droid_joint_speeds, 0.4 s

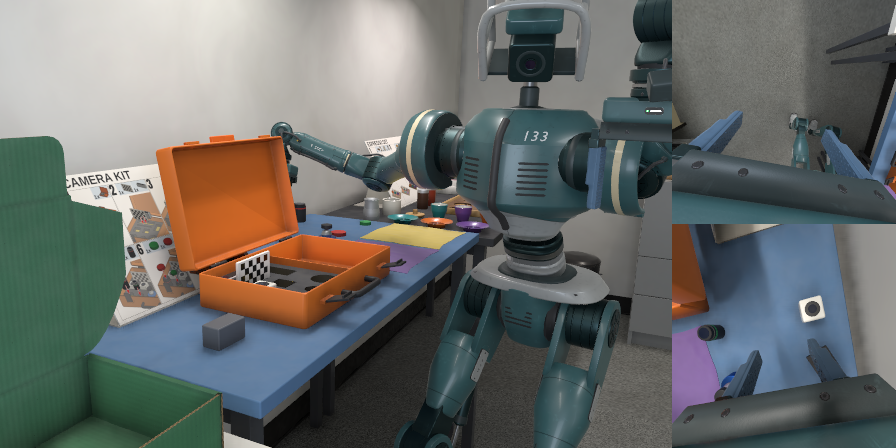R joints -58 51 92 80 -99 106 -64, 106 -702 111, 28 9 -96, 26 -96 -2, 64. L joints -30 134 37 85 127 -92 21, 461 351 299, 0 0 -100, 0 -100 0, 110. Torso joints 345. Base. Camera 1197 533 417, -72 -66 -21, -67 74 1

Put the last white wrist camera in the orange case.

[0.32, 0.40, -0.42, -0.59, -0.13, -0.23, -0.14, 0.42, 0.00, 0.00, 0.00, 0.01, 0.00, 0.00, 0.00, 0.00, 0.002, 0.000, 0.000, 0.000]
